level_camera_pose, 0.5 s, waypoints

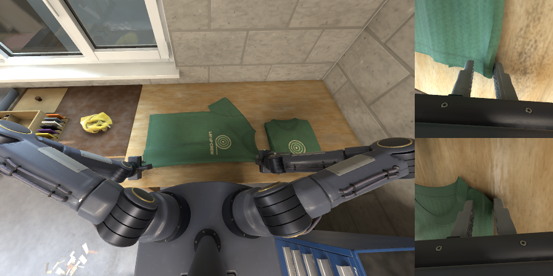R 285 796 302, -2 91 42, 3 42 -90, 27. L -353 799 269, -1 91 42, 4 42 -91, 27. Base. Head -2 61. Camera 1584, 0 87 48, 100 0 0
R571699325498591542503542410027 L412700317499591542504542409027 B500500500 E500500

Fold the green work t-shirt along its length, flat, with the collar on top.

R571687321498591542503542409027 L412688312499591542504542409027
